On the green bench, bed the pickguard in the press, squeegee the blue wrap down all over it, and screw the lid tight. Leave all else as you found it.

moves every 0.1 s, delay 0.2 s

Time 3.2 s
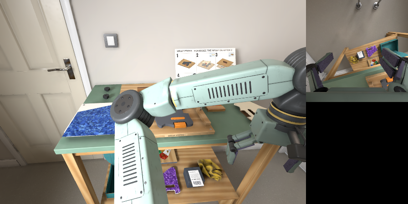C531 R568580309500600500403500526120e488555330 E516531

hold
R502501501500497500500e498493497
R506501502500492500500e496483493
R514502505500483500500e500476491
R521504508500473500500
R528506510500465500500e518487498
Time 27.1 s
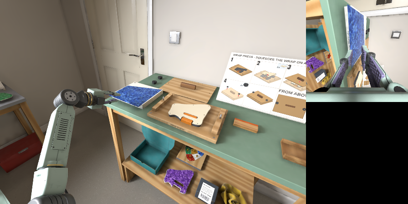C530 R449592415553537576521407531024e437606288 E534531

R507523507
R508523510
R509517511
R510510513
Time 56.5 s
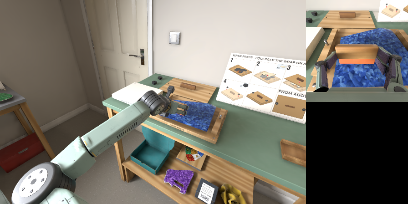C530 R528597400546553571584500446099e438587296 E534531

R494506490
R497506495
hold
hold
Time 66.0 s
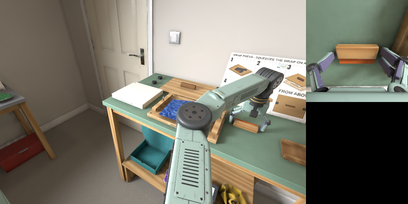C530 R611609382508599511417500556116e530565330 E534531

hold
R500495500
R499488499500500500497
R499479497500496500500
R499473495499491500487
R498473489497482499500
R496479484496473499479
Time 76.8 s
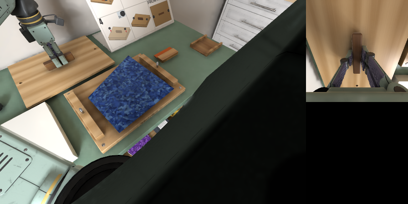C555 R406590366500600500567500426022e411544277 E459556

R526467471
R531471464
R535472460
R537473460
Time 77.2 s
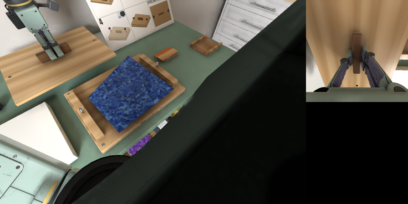C555 R413577358500600500568500426022e411537270 E459556

R540478466
R545482471
R551488478499501499500e500499498
R556493484e500502508
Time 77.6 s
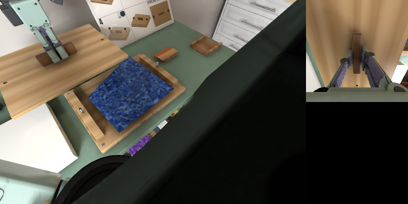C555 R431566341500600501568501426022e413529255 E459556

R558497489e502501515
R559499491e503502522
R557501492e505499523
R551506492e504502525
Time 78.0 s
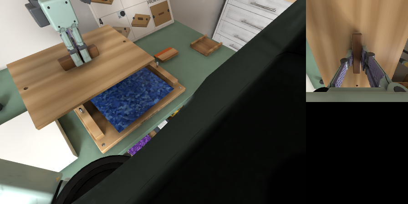C555 R451564335500600500567500426022e413529258 E459556

R541515493500501499500e500511525
R527523496e497514518
R514526499
R505523500
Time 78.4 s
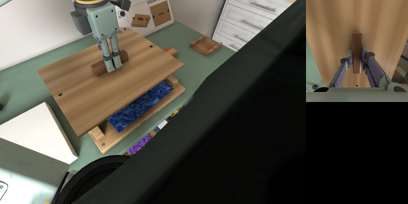C555 R472567332499600500567501426022e414531268 E459556

R501515500
R500507500
hold
hold
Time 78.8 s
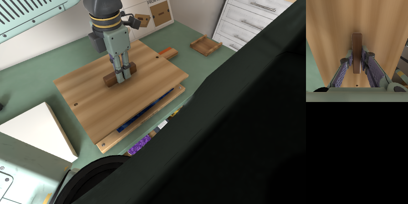C555 R476578332500600500567500426022e412535270 E459556

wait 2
R501499500
R501500500
R501501500
R500502500
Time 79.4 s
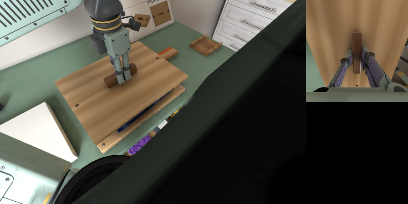C555 R476578332500600500567500426022e412535270 E459556

R500503500
R500504500
R500503500
R500502499
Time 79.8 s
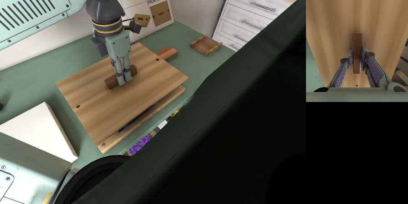C555 R476580332500600500567500425022e412536270 E459556

hold
R500499500
hold
hold
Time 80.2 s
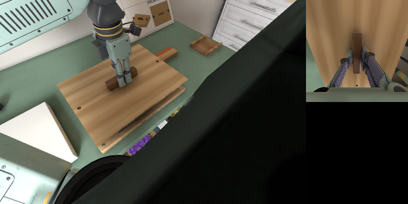C555 R476582332500600500567500426022e412537270 E459556

hold
R500500499
R500503499
R500507500
R500508500
R500507500
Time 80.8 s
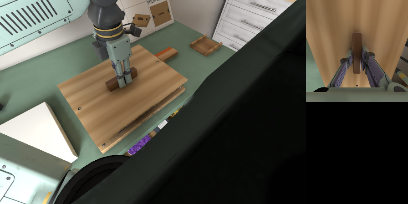C555 R476583332500600500567500425022e411537270 E459556

R501506500499500500524
R501503500
hold
hold
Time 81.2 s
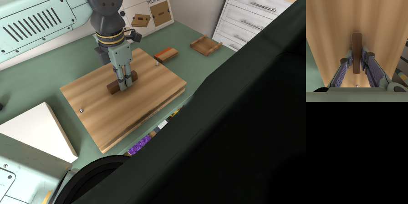C555 R476587332500600500567499426023e411539271 E459556

hold
hold
hold
hold
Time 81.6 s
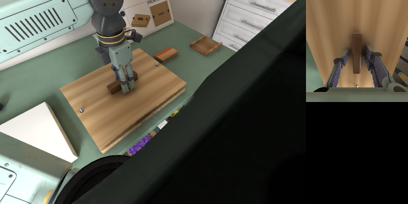C555 R476587332500600499567499426046e411539271 E459556

R500495500
R499488500
R495478499500497500500
R487471499500493500500
R474471499500485501500
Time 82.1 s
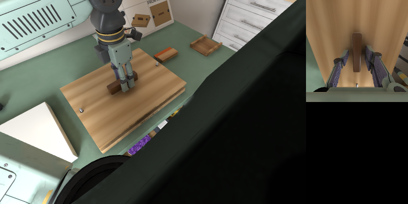C555 R476583332500600499567499426046e412537270 E459556

R462473499500476501503
R451478497500470500500
R444485495500466500503
R440494493500464501500
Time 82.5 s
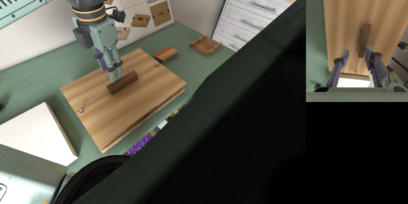C555 R466572331500600500581500441047e412533263 E459556

R441501492500464501500
R440505491500464501500
R438509489500463501503
R438510488500463501500e499506476
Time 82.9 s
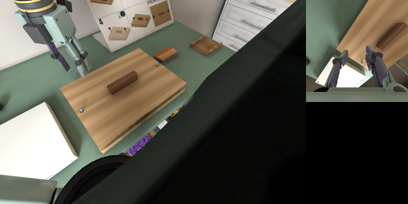C555 R442569329500600500599500489050e411531247 E459556

R440510489500464501500e494515484
R439510489500464501500e495513487
R440511489500464501503
R440510489500465501500
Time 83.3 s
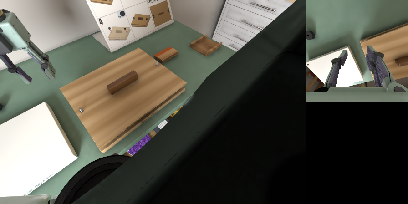C555 R416572324501600500591500542053e410534236 E459556

R440510490500465501500
R441510490500465501500
R443510490500466501500
R454511493500473501500
